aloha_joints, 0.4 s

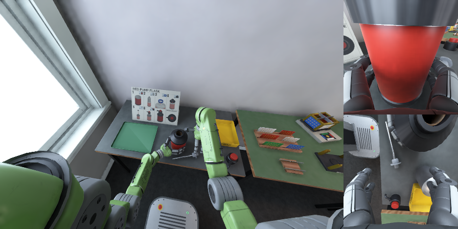R joints -15 -10 61 62 119 148 127, 488 -92 189, 1 -1 -100, 99 12 1, 126, tips 19 -72 147, 18 71 147, -18 71 147, -18 -71 147. L joints 1 -9 12 59 122 -56 -17, 526 30 57, 71 -69 -13, -70 -71 0, 103, tips 18 61 148, 18 -59 147, -18 -58 147, -18 60 147. Torso joints 772. Base. Camera 110 13 857, 65 11 -75, 16 -99 0
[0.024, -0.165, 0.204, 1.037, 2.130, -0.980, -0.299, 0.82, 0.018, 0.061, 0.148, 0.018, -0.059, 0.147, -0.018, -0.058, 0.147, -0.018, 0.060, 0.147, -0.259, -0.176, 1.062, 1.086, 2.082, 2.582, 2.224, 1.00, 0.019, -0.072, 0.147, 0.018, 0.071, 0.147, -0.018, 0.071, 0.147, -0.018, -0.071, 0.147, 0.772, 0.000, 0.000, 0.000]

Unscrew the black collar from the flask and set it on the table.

[0.024, -0.166, 0.191, 1.067, 2.116, -0.975, -0.280, 0.70, 0.018, 0.021, 0.146, 0.018, 0.003, 0.134, -0.018, 0.002, 0.135, -0.018, -0.003, 0.136, -0.411, 0.063, 1.098, 0.842, 2.014, 2.675, 2.445, 1.00, 0.019, -0.072, 0.147, 0.018, 0.072, 0.147, -0.018, 0.071, 0.147, -0.018, -0.071, 0.147, 0.769, 0.000, 0.000, 0.000]
